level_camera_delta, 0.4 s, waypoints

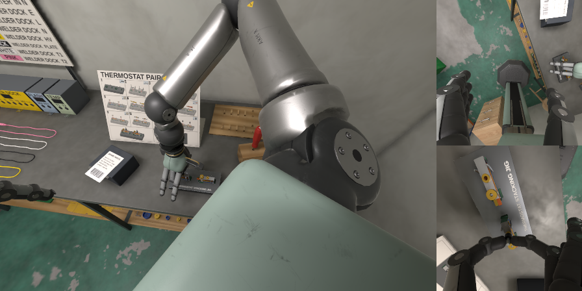R -132 579 318, -1 100 1, -38 0 -92, 7, tips 0 -14 129, 23 97 134, 0 10 130, -23 95 135. L -334 277 55, 0 100 0, 62 0 79, 126, tips 0 76 145, 23 -74 147, 0 -74 147, -23 -74 147. Base. Head -52 52. Camera 638, 0 79 61, 100 0 0

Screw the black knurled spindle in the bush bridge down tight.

R500501500499589500493t500505497i500492506m500491496r500495503 L500500500500500500500 B500500500
